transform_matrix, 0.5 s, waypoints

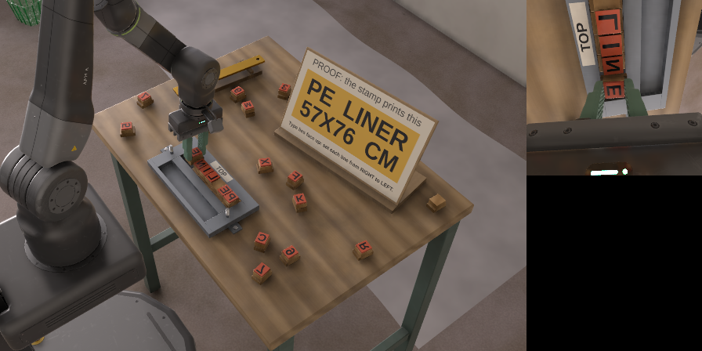R 396 35 45, -12 0 -99, -99 0 12, 26. Base. Camera -72 -870 1114, 39 53 -75, 81 -59 0
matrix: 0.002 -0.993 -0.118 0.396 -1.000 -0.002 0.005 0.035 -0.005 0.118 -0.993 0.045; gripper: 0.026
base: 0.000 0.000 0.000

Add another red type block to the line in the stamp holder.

matrix: -0.002 -1.000 -0.004 0.394 -1.000 0.002 0.000 0.033 0.000 0.004 -1.000 0.032; gripper: 0.013
